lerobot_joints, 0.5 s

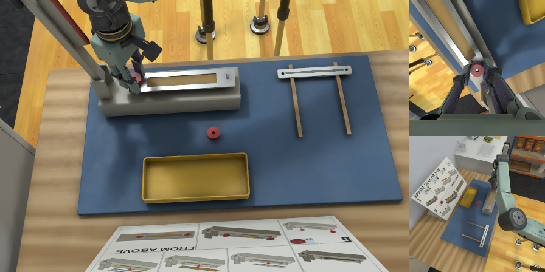R joints -3 111 87 83 69 96 -133, 647 -366 907, 0 0 -100, 78 -63 0, 26. Torso joints 555. Camera 1113 -260 1580, -42 2 -91, 16 98 -6
{"j1.pos": -2.9, "j2.pos": 111.3, "j3.pos": 87.0, "j4.pos": 83.0, "j5.pos": 69.2, "j6.pos": 95.5, "j7.pos": -132.9, "grip.pos": 22, "t1.pos": 555.1}

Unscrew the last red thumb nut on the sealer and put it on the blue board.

{"j1.pos": -2.8, "j2.pos": 114.1, "j3.pos": 90.2, "j4.pos": 82.7, "j5.pos": 66.1, "j6.pos": 93.0, "j7.pos": -162.6, "grip.pos": 17, "t1.pos": 555.0}
